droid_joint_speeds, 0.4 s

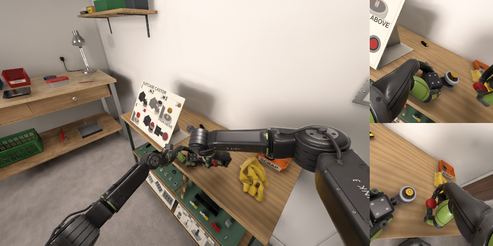R joints 90 21 -105 89 -116 101 -45, 522 -149 68, 0 1 -100, 41 -91 -1, 13, tips 18 27 106, 18 66 108, 6 44 66, -10 40 59, -21 40 53. L joints 41 13 -44 69 68 -35 29, 595 -56 29, -7 -83 -56, -99 11 -3, 45, tips 20 -17 124, 25 -78 125, 8 -77 125, -10 -43 56, -22 -41 51. Torso joints 389. Base. Camera 108 -3 577, 83 -2 -56, -3 -100 0

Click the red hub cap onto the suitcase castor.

[-0.08, -0.37, 0.00, -0.85, -0.03, -0.23, -0.41, 1.00, 0.000, 0.000, 0.000, 0.000, 0.000, 0.000, 0.000, 0.003, -0.004, 0.000, 0.002, -0.004, 0.000, 0.000, 0.000, 0.00, 0.00, 0.00, 0.01, -0.01, 0.00, 0.01, 0.69, 0.000, 0.000, 0.000, 0.000, 0.000, 0.000, 0.000, 0.000, 0.000, 0.000, 0.000, 0.000, 0.000, 0.000, 0.000, 0.000, 0.000, 0.000, 0.000]
